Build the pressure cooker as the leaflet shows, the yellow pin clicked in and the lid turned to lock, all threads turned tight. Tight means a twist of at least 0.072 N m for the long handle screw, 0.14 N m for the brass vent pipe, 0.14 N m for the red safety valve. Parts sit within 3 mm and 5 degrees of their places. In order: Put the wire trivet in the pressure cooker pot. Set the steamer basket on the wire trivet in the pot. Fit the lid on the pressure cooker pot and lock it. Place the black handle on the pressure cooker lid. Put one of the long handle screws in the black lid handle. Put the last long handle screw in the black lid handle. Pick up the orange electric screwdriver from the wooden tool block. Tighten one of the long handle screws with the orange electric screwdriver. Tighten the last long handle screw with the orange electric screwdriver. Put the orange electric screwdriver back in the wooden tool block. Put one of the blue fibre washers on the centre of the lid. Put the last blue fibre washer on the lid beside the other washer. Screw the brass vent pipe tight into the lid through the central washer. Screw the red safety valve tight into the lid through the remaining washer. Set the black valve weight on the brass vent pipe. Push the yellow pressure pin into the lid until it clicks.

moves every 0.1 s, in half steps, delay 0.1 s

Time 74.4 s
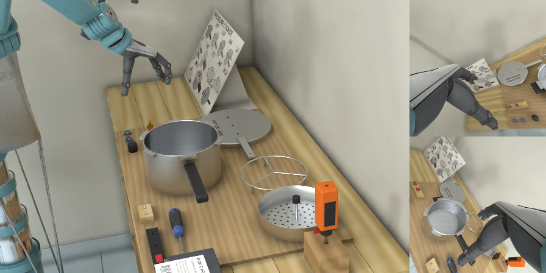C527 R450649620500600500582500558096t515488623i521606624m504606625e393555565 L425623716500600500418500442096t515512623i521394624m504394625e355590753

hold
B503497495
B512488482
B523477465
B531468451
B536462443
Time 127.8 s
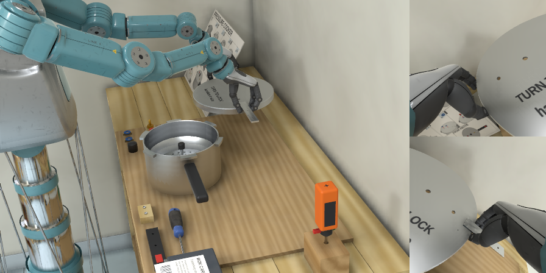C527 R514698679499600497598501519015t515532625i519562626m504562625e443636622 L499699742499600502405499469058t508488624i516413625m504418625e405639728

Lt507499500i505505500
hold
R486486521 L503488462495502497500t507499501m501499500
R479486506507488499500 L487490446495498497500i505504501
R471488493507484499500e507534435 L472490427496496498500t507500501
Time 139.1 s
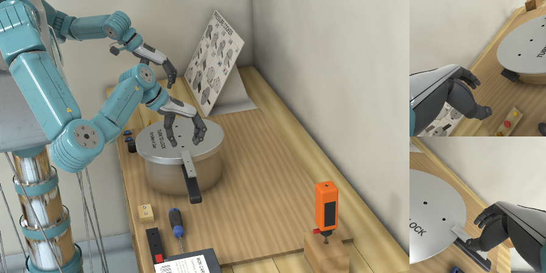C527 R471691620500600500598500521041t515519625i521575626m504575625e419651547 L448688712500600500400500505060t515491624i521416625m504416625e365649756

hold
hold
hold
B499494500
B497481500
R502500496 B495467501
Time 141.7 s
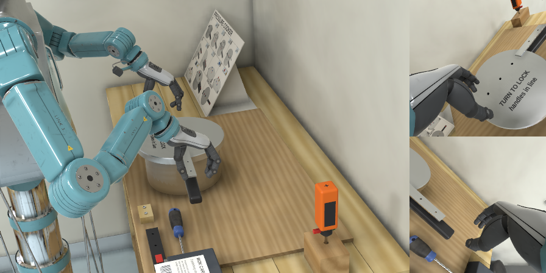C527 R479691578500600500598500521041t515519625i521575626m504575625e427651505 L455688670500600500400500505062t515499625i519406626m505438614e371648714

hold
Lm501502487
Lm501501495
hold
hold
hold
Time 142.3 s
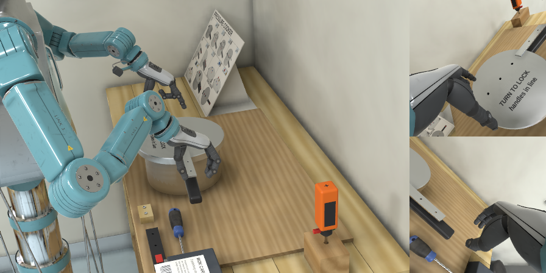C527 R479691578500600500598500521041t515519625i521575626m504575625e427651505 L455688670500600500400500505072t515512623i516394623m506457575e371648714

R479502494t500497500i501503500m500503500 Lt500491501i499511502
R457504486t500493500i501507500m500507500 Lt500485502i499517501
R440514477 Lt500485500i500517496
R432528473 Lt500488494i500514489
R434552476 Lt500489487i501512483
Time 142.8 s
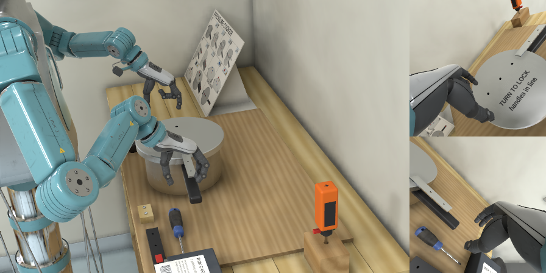C527 R470693574500600500598500521053t515513625i521581626m504581625e423650500 L455688670500600500400500505048t515498624i515413622m506457574e371648714

R445570480 Lt501489484i501511488
R452582482 Lt501490487i502510493
R455584483e460506492 Lt501488493i501510499
R460576486e466506496 Lt501489497i501511499
R464566488e472506500 Lt501489499i500505500
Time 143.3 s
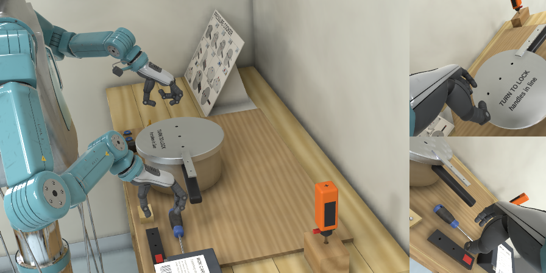C527 R456712569500600500598500521054t515512625i521582626m504582625e410651495 L455688670500600500400500505022t516480607i517430608m506457574e371649714

R474552490 Lt501494500i500501500
R482536494 Lt500500499i501504498m500500499
R492518496 Lt499506500i500502500m500499500
Lt500501500i500502500
Lt501497500m500500501
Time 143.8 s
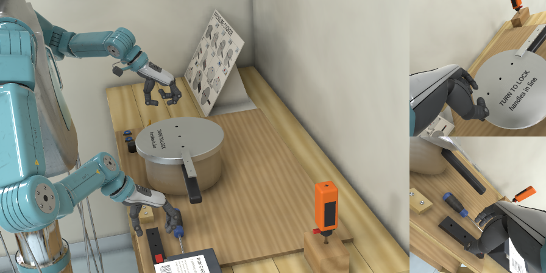C527 R451722567500600500598500521054t515512625i521582626m504582625e404652495 L455688670500600500400500505015t517476606i518436607m506457574e371648714

R500500500 Lt501496500
Lt500496500
Lt500493498i501508497m500500498
Lt500499500i500501500m499500500
Lt500498499i500503499m500500499
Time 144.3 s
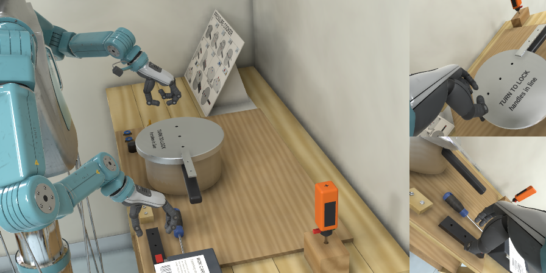C527 R451722567500600500598500521054t515512625i521582626m504582625e404652495 L455688670500600500400500505006t517469606i518439606m506457574e371648714

Lt500502501i499496502m500500501
hold
R500504500
R500522500 Li500499500
R500540500
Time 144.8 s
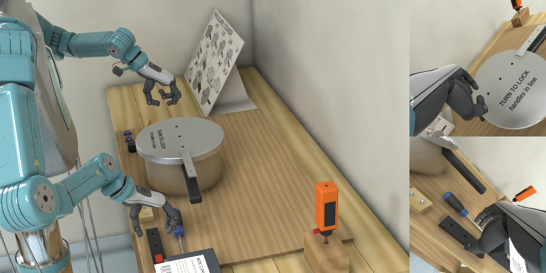C527 R451723567500600500598500521054t515512625i521582626m504582625e404652495 L455688670500600500400500505009t517470606i518436608m506457574e371648714

R498548501
R500544500
R500534500
R500524500
R500512500
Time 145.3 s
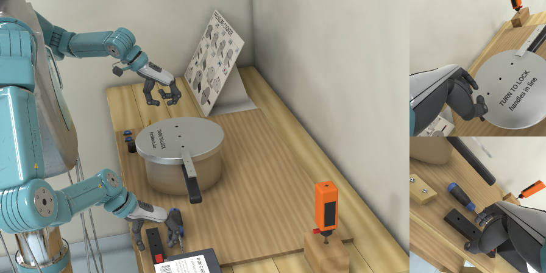C527 R451734567500600500598500521054t515512625i521582626m504582625e402656499 L455688670500600500400500505009t517470606i518436608m506457574e371648714

hold
R500500500
Rt500505500i500497500m500497500
Rt500507500i500495500m500495500
hold
Rt500505500i500495500m500495500
Rt500505500i500494500m500495500
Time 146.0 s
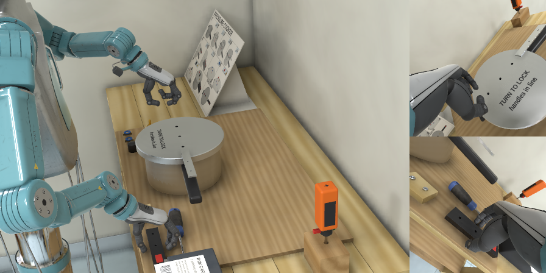C527 R451735567500600500598500521045t515518625i521578626m504578625e402656499 L455688670500600500400500505009t517470606i518436608m506457574e371648714

Rt500505500i500494500m500495500
Rt500505500i500494500m500495500
Rt500506500i500494500m500495500
Rt500506499i500493499m500495500
Rt500501499i500498499m500495500
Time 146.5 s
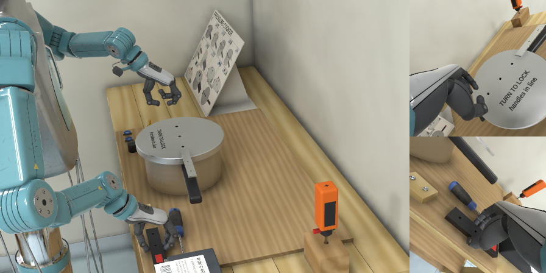C527 R451735567500600500598500521031t515524625i521569626m504570625e402656499 L455688670500600500400500505009t517470606i518436608m506457574e371648714

Rt500507498i499495498m500499499
Rt502518495i499490497m500497498
Rt503527492i499484496m500494498
Rt503528491i499482495m500492497
hold
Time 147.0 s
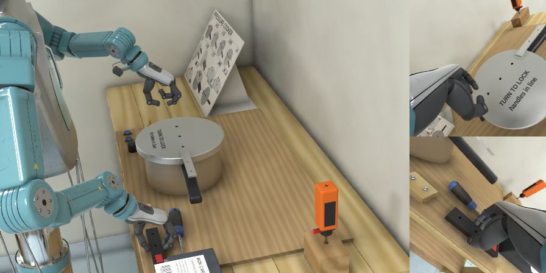C527 R451735567500600500598500521027t515526624i521568625m504569625e402656499 L455688670500600500400500505009t517470606i518436608m506457574e371648714

hold
R500486500m501492497
R500470500
R501458502498502501500
R505448506500502503500e518486488
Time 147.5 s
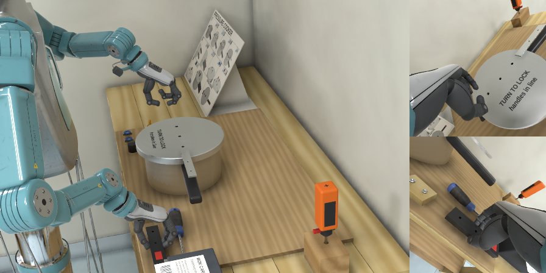C527 R451732567500600500598500521026t515527624i520568625m504568625e402655498 L455688670500600500400500505009t517470606i518436608m506457574e371648714

R513432513498500504500e530484489
R518418519499500506500e535488495
R522406524499502506500e538494503
R526402528498502507500
R529402533498500507500
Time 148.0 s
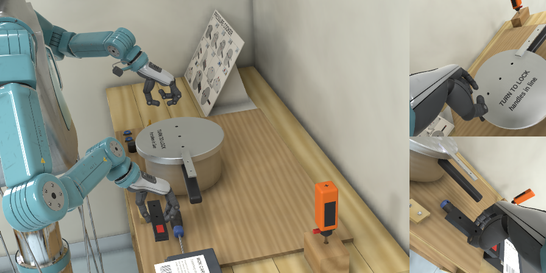C527 R454713571496600500598504520026t515527624i520568625m504568625e409652497 L455688670500600500400500505009t517470606i518436608m506457574e371648714

R536412541499500508500
R550438555499502508500
R562466570499502508500
R568486581498500507500
R570496583498500507500
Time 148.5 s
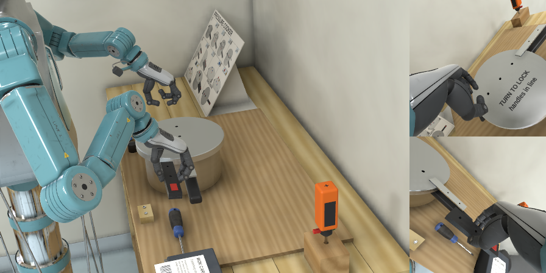C527 R465694584489599498598511519026t515527624i520568625m504568625e423658511 L455688670500600500400500505009t517470606i518436608m506457574e371648714

R566500575499500506500
R559502566499502506500
R543504550
R529506533e522492534
R514504514500500500500
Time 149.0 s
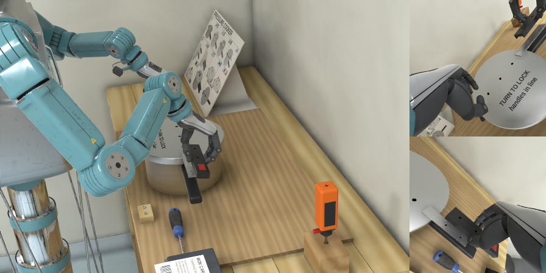C527 R481694602483598497597517518026t515527624i520568625m504568625e436659534 L455688670500600500400500505009t517470606i518436608m506457574e372648714

R505502503
hold
hold
hold
R483508495502500499500t502526491i500482494
R468518492
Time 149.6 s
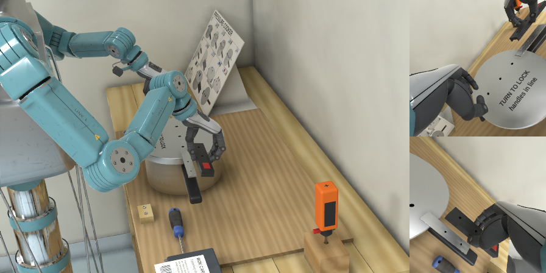C527 R483694604483598497597517518026t515527624i520568625m504568625e437659536 L455688670500600500400500505009t517470606i518436608m506457574e371648714

R467520494503502500500
R473518496
R485516497
R492514499
R494508499500500497500
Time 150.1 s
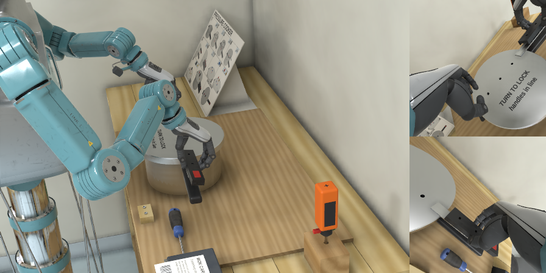C527 R476699603483599499597517517026t514527624i521567625m504568625e432661533 L455688670500600500400500505009t517470606i518436608m506457574e371648714

R493504498501500494500
R493502498501500489500
R494502499503498485500
R494504499503498482500
R494504499502500483500
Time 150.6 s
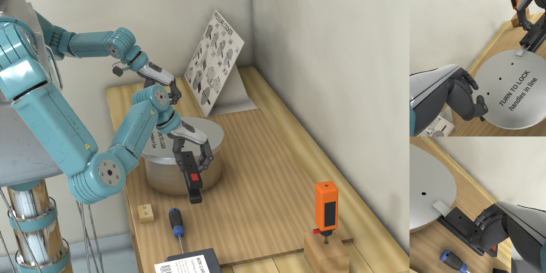C527 R475701603491600500598509518026t515527624i521567625m504568625e430662530 L455688670500600500400500505009t517470606i518436608m506457574e371648714

R496504498501500489500
R498506501502500493500
R500506503
R499502506
R499500508
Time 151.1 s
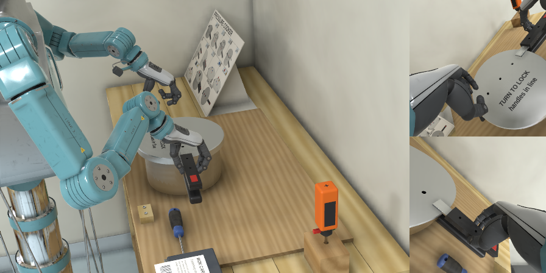C527 R474702603500600502598499518026t515527624i521567625m504568625e427663528 L455688670500600500400500505009t517470606i518436608m506457574e371648714

R499500508t502520494i499487496m500494498
Rt501507498i500495499m500498499
R498500504t500499500i500501500m500501500
Rt500499500i500501500m500501500
Rt500499500i500502500m500502500
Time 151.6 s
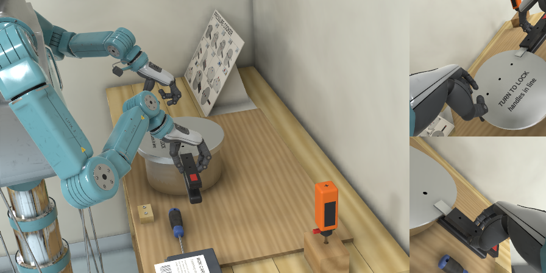C527 R474702604500600502598499518028t515525624i521568625m504569625e427664530 L455688670500600500400500505009t517470606i518436608m506457574e371648714

Rt500498500i500502500m500502500
Rt500494500i500505500m500506500
Rt501491500i500508500m500508500
Rt501493500i500506500m500505500
hold
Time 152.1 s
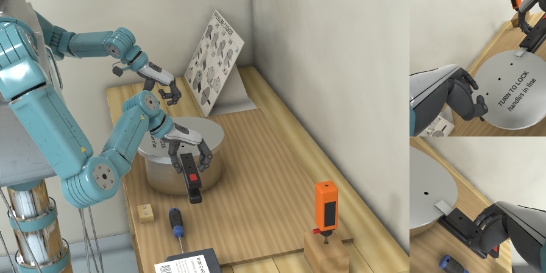C527 R474702604500600502598500518043t515518624i521576626m504576625e427664530 L455688670500600500400500505009t517470606i518436608m506457574e371648714

Rt500499500
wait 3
R500486500
R502472499
R503464497
R506464495t500498500i500503500m500503500 L499500496
